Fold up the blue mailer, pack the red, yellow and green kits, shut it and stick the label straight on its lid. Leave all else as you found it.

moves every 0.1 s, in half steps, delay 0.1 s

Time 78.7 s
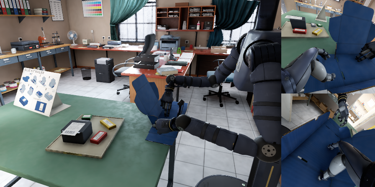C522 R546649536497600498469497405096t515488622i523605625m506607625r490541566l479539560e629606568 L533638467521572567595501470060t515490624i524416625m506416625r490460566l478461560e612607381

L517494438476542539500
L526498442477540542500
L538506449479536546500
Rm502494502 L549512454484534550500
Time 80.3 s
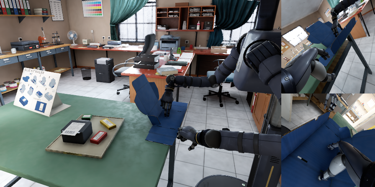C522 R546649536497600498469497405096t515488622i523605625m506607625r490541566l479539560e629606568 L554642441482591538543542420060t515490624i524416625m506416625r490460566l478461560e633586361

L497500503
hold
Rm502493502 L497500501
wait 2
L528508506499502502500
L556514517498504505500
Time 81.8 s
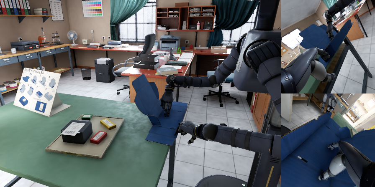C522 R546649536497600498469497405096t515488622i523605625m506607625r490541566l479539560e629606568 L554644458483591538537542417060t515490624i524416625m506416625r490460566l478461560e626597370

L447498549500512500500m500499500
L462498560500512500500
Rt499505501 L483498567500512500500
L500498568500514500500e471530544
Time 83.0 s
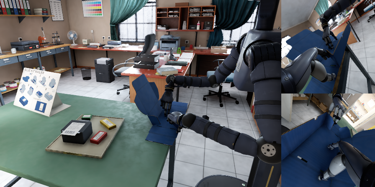C522 R546649536497600498469497405096t515488622i523605625m506606625r490541566l479539560e629606568 L547643477488591541525542413061t515490624i524415625m506415625r490460566l478461560e612606379

R509478500501504494500t500521503i500488501m500487500 L487484441494480493500t500513500i500487500m500488500
R513444501501514494500t501518502m500488500e506500505 L493458466491476487500t500515500m500486500e526498496
R518410504498530490500t501509500i500494499m499489500 L486424502484470477500i500491500e504530544
R528398506495544487500t500500499i500493499m500489500 L478406534481464469500t500504500e460550583
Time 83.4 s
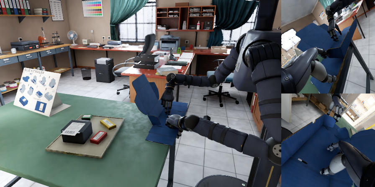C522 R548641536501600498462498407071t515507625i523592626m507594625r490541567l479539560e631606570 L544638467489593534541536416086t515504624i524403625m506403625r490460566l478461560e616606379

R528416521490554484500t500502499i500492499m500495499 L474416563482456468500e435558613
R523448537483556484500i500497500m500496500 L481444586486452467500e438554637
R523476552477556483500t500500499 L492478606493448473500e465546651
R523492561472554485500t500511499i500495500m500492499r500500498l500500498 L504504618498446475500e473528633
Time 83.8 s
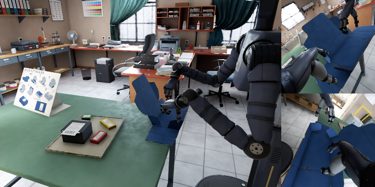C522 R554625541509599486430496429062t515509624i523587625m506586625r490541567l479539560e639607572 L540623481502597523571514431090t515506624i524400626m506401625r490460566l478461560e604617406

R523502565472554485500t500501500i500497500m500499500r500500499l500500499 L512520619499448478500e468512600
R521502565472554485500 L510534610499456482500e459498571
R519504564472554485500t500495501r500500501l500500501 L507564587500470489500e458492525
R520504562471554487500 L508592561500484496500e461488489
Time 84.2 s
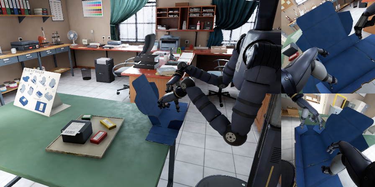C522 R558625554509592462407494464058t515511624i523584626m506584625r490540565l479539559e650610571 L542628506509597524592501460090t515505625i524400626m506401625r490460566l478461560e596617422

R519506559473554488500t500499500 L510598537e474492480
R516510558473554488500 L507586523e481494483
R503520552471554491500 L506562511e491496487
R491532544471556496500 L501540503
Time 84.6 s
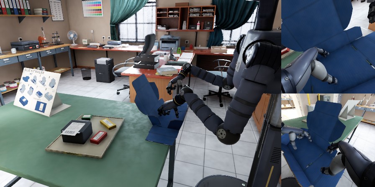C522 R561626566497581441400499504060t515509624i523584626m506584625r490540566l478539560e658612567 L544647513509597523593500464090t515505625i524400626m506401625r490460566l478461560e592616419

R483538538472556498500 L501524498
R481540533472554498500 L503524497
R481534529477544498500 Lm500498502
R484526521486532498500
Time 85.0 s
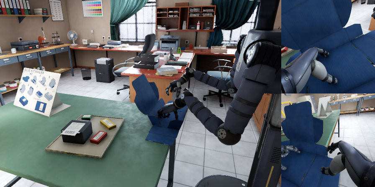C522 R557633574472567432410506543060t515509624i523584626m506584625r490540566l478539560e660616557 L544648514507597525593503464090t515505625i524400626m507402624r490460566l478461560e592616419

R491514511494516499500
R497506503498506499500 Lm499497502
Lm499497502
hold
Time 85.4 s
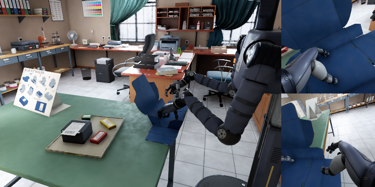C522 R556635575465564432415509552060t515509624i523584626m506584625r490540566l478539560e660617554 L544648514507597525593503464090t515505625i524400626m507402624r490460566l478461560e592616418

Lt499501500m499497502
hold
R495502502 Lm499496502
Lt499501499
R495502502
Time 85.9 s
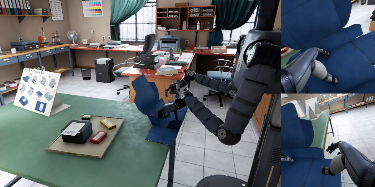C522 R556635575465564432415509552060t515509624i523584626m506584625r490540566l478539560e660617554 L544648514506597525593504464090t515505625i524400626m507401625r490460566l478461560e592616418

Lm498496502
Lt499502499
hold
R487508505 Lm498496501
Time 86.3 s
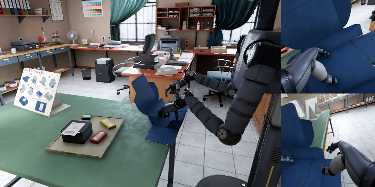C522 R556635575465564432415508552060t515509624i523584626m506584625r490540566l478539560e660617555 L544648514505597525593504464091t515506624i524400626m506401626r490460566l478461560e593616418

R468518512
R447524511
R429526505 Lt500500501
R430522484
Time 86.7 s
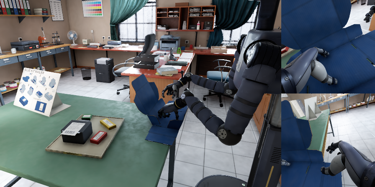C522 R546639577465564432415509552060t515509624i523584626m506584625r490540566l478539560e651616556 L544648514505597525593504464091t515506624i524400626m506401626r490460566l478461560e593616418

R446514454500500500500e473502488
R477508439e507506484
R512506444 Lm499498500
R539506456 Lt500495501i499502500m500502500r500500499l501500499
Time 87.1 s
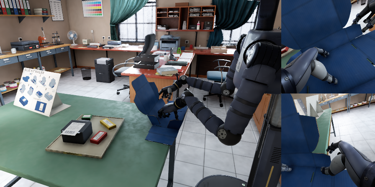C522 R541641566465564432415508551060t515509624i523584626m506584625r490540566l478539560e651617553 L544648514506597525593504464091t515506625i524400626m506401625r490460566l478461560e593616418

R554504463 Lt500490502i499505501m500505500r500500497l501500497
R559502463e570502481
R557502458e575496494 L502522496t500491501r500500497l501500497
R541500448e559496487 Lt500493501i501500500m499504501r500500497l501499497
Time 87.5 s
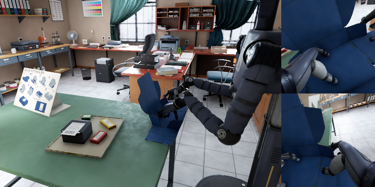C522 R553641558465564432415508552061t515509624i523586626m506584625r490540566l478539560e665618549 L544648514507597525593503464088t515505625i523405626m507401624r490460563l479461557e592616419

R520496441i501497500e535500476 Lt500494501i500499500
R497494435e516500485 Lt500495501m499503502r500499497l500499498
R477496435i501497500e498502495 Lt500496501i500498500m499502502
R467498441e486502502 Lt500497500i500498499r500499500l500500501
